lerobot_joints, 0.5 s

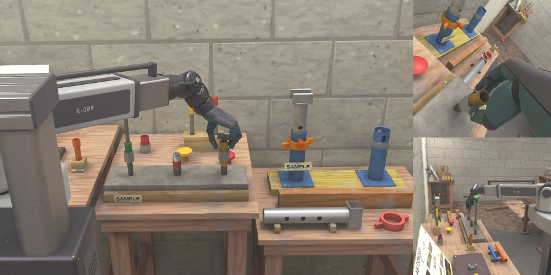R joints 42 82 90 -27 -56 49, 495 -484 916, -2 2 -100, 15 -99 -2, 31, tips 15 25 122, 24 70 123, 7 71 123, -9 31 78, -18 32 70. Torso joints 695. Base. Camera -829 -454 1566, 90 1 -43, 1 -100 -2
{"j1.pos": 42.3, "j2.pos": 82.3, "j3.pos": 89.8, "j4.pos": -27.2, "j5.pos": -56.5, "j6.pos": 48.9, "grip.pos": 33, "thumb_x.pos": 15.4, "thumb_y.pos": 24.7, "thumb_z.pos": 121.9, "index_x.pos": 24.3, "index_y.pos": 70.5, "index_z.pos": 123.4, "middle_x.pos": 6.6, "middle_y.pos": 70.7, "middle_z.pos": 122.5, "ring_x.pos": -8.6, "ring_y.pos": 31.4, "ring_z.pos": 78.3, "little_x.pos": -17.8, "little_y.pos": 32.1, "little_z.pos": 69.9, "t1.pos": 694.8, "forward.pos": 0.0, "left.pos": 0.0, "turn_left.pos": 0.0}

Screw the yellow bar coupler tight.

{"j1.pos": 53.2, "j2.pos": 82.3, "j3.pos": 92.6, "j4.pos": 21.4, "j5.pos": -51.7, "j6.pos": -37.3, "grip.pos": 23, "thumb_x.pos": 15.4, "thumb_y.pos": 29.2, "thumb_z.pos": 121.9, "index_x.pos": 23.3, "index_y.pos": 62.5, "index_z.pos": 122.4, "middle_x.pos": 6.6, "middle_y.pos": 66.7, "middle_z.pos": 122.6, "ring_x.pos": -8.6, "ring_y.pos": 31.1, "ring_z.pos": 77.6, "little_x.pos": -17.5, "little_y.pos": 32.5, "little_z.pos": 70.7, "t1.pos": 694.8, "forward.pos": 0.0, "left.pos": 0.0, "turn_left.pos": 0.0}
